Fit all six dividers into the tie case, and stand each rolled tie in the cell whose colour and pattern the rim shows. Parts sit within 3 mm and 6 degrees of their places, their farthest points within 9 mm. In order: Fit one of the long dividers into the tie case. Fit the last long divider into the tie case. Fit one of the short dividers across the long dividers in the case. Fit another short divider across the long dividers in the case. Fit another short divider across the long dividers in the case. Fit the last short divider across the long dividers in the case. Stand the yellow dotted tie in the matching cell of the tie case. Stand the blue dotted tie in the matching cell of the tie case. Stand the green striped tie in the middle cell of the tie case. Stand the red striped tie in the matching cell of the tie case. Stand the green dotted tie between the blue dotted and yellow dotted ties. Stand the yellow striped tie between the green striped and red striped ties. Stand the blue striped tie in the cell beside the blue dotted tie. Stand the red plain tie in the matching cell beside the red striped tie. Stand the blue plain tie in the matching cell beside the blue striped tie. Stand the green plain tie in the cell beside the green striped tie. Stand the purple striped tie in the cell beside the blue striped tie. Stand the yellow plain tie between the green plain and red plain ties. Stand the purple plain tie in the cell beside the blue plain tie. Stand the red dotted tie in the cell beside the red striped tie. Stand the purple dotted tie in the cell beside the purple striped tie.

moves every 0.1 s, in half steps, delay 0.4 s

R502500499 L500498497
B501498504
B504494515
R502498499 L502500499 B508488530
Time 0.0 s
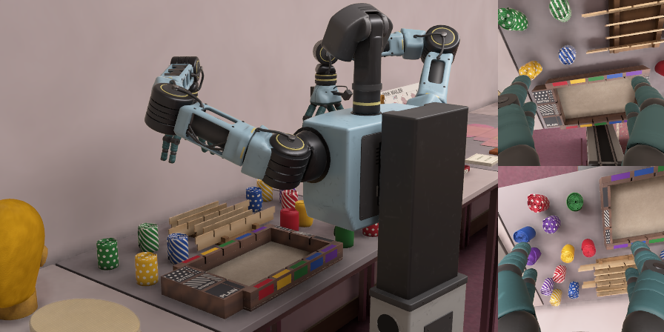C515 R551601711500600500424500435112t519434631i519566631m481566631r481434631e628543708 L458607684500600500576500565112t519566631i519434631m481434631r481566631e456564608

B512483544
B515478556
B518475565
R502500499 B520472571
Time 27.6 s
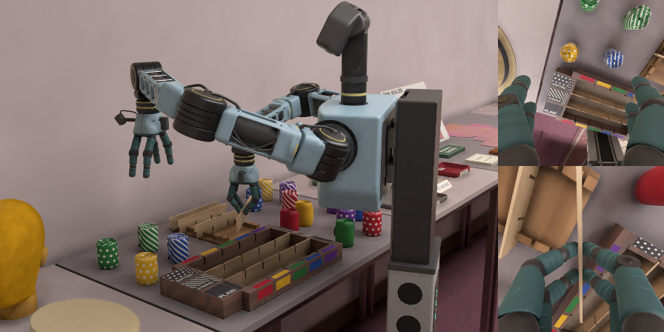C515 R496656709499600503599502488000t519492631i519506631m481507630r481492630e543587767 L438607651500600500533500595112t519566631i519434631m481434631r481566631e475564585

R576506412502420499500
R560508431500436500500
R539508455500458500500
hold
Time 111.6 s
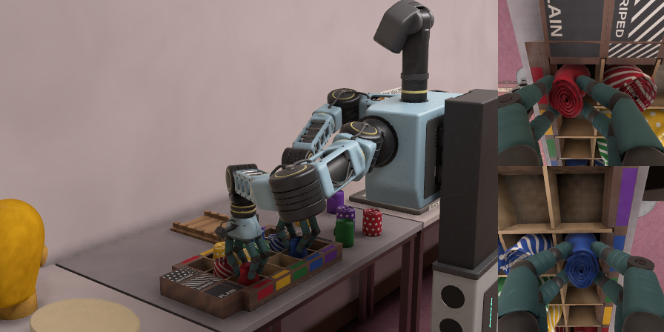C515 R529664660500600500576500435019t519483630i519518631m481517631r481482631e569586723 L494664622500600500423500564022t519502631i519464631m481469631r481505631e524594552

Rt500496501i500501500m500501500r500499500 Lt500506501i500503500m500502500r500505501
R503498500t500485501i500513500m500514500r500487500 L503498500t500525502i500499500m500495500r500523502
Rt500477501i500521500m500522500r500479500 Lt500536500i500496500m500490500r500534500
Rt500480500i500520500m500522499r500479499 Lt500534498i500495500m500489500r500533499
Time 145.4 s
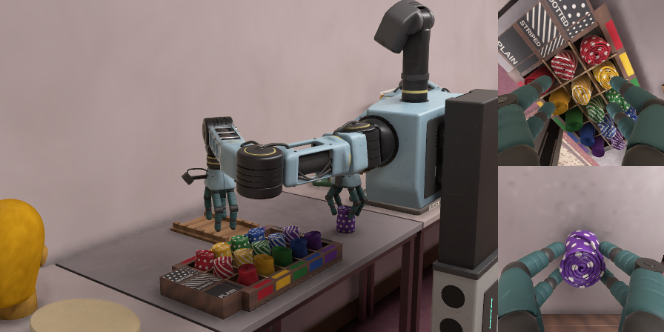C515 R570666731500600500577500436037t519475631i519528631m481528631r481473631e632582770 L480639640500600500470500595066t519541631i519459631m481459631r481541631e507588567

R503440500t500506500i500493500m500494500r500506500
R504426499t500506499i500493499m500493499r500506499e494466495
R503440500t500507499i500492499m500492499r500507499
R504466502t500507499i500491499r500507499
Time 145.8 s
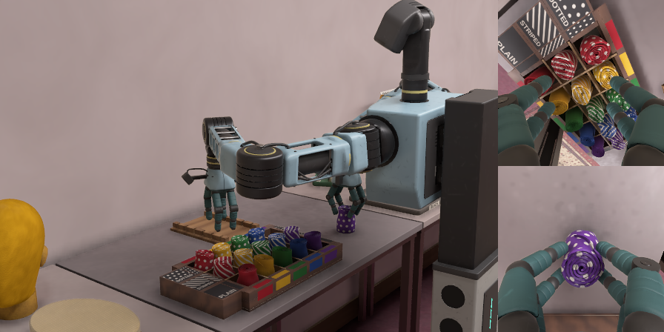C515 R570664731500600500577500436031t519478631i519525632m481525632r481475632e632582770 L480639640500600500470500595066t519541631i519459631m481459631r481541631e507588567

R504488502t500502499m500492499r500507499
Ri500497499r500507499
Rm500492499r500507499
Rt500503499i500494498m500496499r500504499
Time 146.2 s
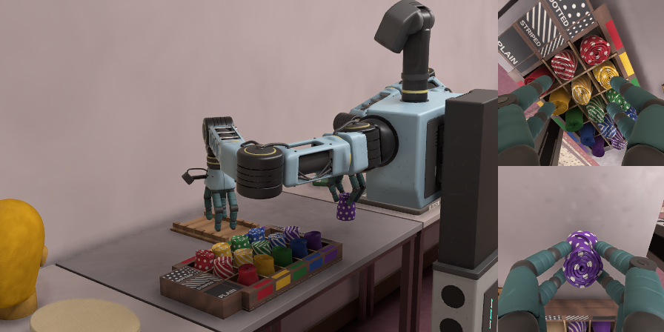C515 R570654731499600500577501436024t519482632i519522632m481522632r481478632e635578770 L480639640500600500470500595066t519541631i519459631m481459631r481541631e507588567

R488496491t500506498i500489497m500492497r500507497
R461486472
R427474450
R398464432t500504499
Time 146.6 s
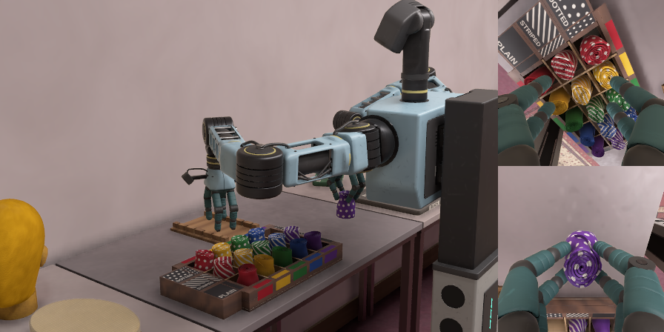C515 R570653731500600500577500436025t519481631i519522632m481520632r481480632e636577770 L480639640500600500470500595066t519541631i519459631m481459631r481541631e507588567

R379458419500500500500
R372456412e335476433
R368454410
R368452410
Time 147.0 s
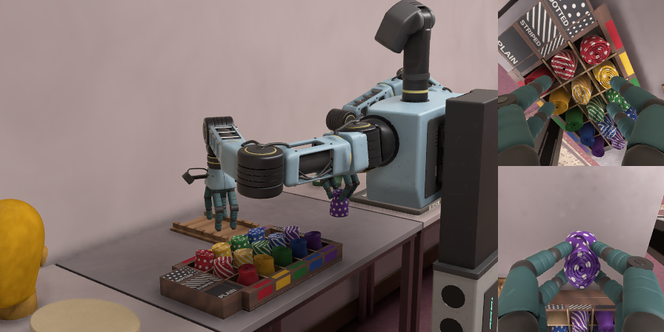C515 R562651727500600500577500436020t519482631i519519632m481518631r481481631e628575769 L480639640500600500470500595066t519541631i519459631m481459631r481541631e507588567

R367458408
R367472408
R381510417
R410560438
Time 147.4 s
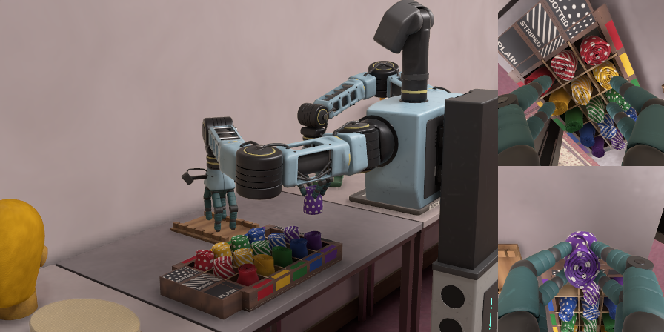C515 R541644713501600501577500436020t519482631i519519632m481518631r481481631e604571761 L480639640500600500470500595066t519541631i519459631m481459631r481541631e507588567

R445600461
R475616484
R492608496
R501592502
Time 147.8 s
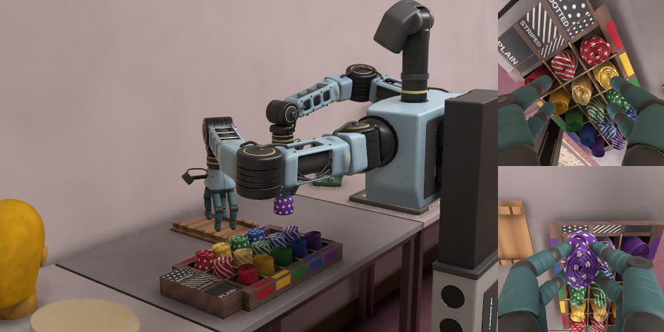C515 R519641699501600500577499436020t519482631i519519632m481518631r481481631e584571746 L480639640500600500470500595066t519541631i519459631m481459631r481541631e507588567

R504566502
R506538501
hold
R504506502
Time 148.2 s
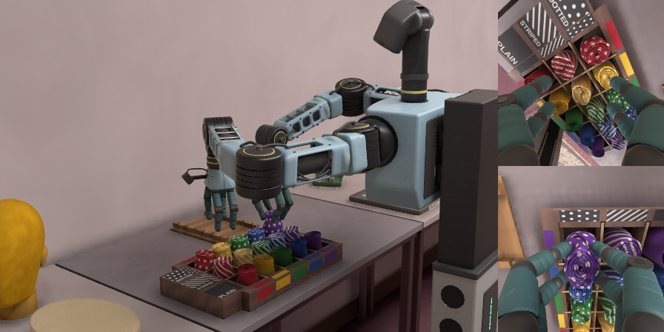C515 R514658696501600500577499436020t519482631i519518632m481518631r481481631e577581739 L480639640500600500470500595066t519541631i519459631m481459631r481541631e507588568

hold
hold
R504500502i500493498m500495498
R506498501t500498500i500500499m500501500r500499500
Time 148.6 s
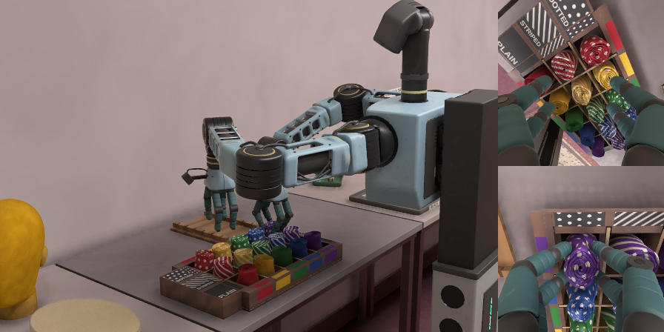C515 R514664695500600500577500436020t519482631i519518632m481518631r481481631e576585738 L480639640500600500470500595066t519541631i519459631m481459631r481541631e507588567

Rt500486501i500513500m500514501r500487501
Rt500478500i500521499m500521500r500479500
R504498502t500479499i500521499m500521499r500479499
R504494502t500488499i500514499m500514499r500486499
R504472502
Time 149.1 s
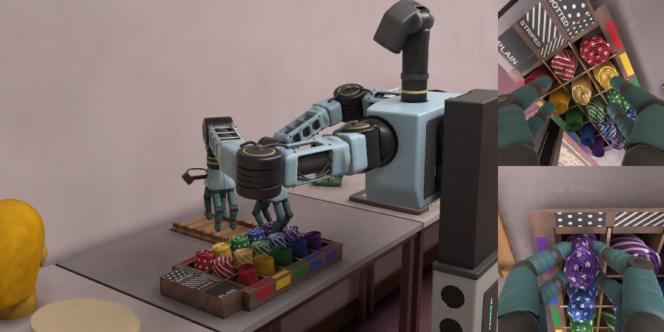C515 R514664696500600500577500436021t519482631i519519632m481519631r481481631e576585738 L480639640500600500470500595066t519541631i519459631m481459631r481541631e507588568

R506442501i500502500r500498500
R506404501m500501500
R506380501
R506376501
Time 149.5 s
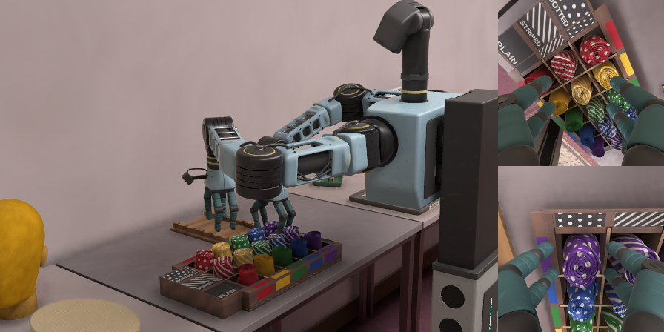C515 R514664696500600500577500436064t519459631i519539631m481539631r481461631e576585738 L480639640500600500470500595066t519541631i519459631m481459631r481541631e507588568

R507390500
R507426500
R504462499
hold
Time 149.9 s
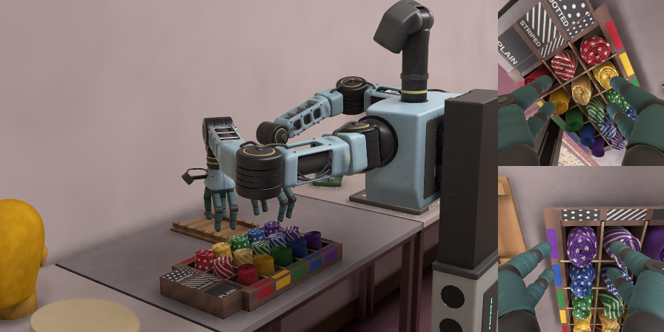C515 R513651696499600500577501436066t519459631i519541631m481541631r481459631e578578740 L480639640500600500470500595066t519541631i519459631m481459631r481541631e507588567

hold
hold
hold
hold
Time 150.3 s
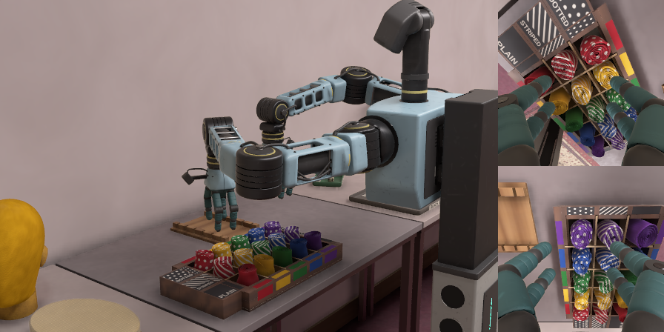C515 R514637696500600500577500436066t519459631i519541631m481541631r481459631e579572740 L480639640500600500470500595066t519541631i519459631m481459631r481541631e507588568

hold
hold
hold
hold
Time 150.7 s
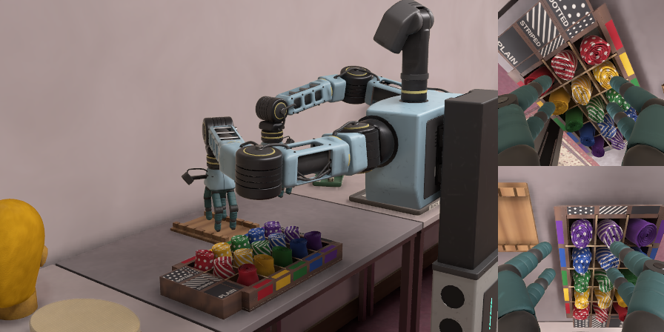C515 R514636696500600500577500436066t519459631i519541631m481541631r481459631e579572740 L480639640500600500470500595066t519541631i519459631m481459631r481541631e507588568

hold
hold
hold
hold
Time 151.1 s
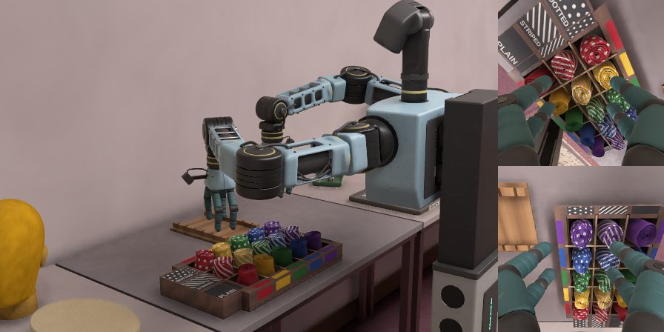C515 R514636696500600500577500436066t519459631i519541631m481541631r481459631e579572740 L480639640500600500470500595066t519541631i519459631m481459631r481541631e507588567

done
